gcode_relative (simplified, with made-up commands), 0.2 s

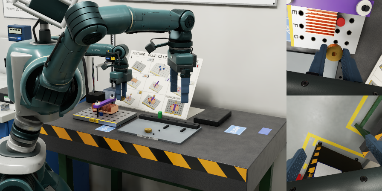R 411 -304 322, 0 0 -100, 0 100 0, 110. L 339 428 111, 0 -1 -100, 71 70 0, 27. Base. Camera 88 -1490 659, 17 95 -27, 98 -18 0

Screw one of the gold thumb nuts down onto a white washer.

T2 G91 G1 X-14.5 Y33.2 Z15.4 A0.4 B0.4 C7.8 S1.0
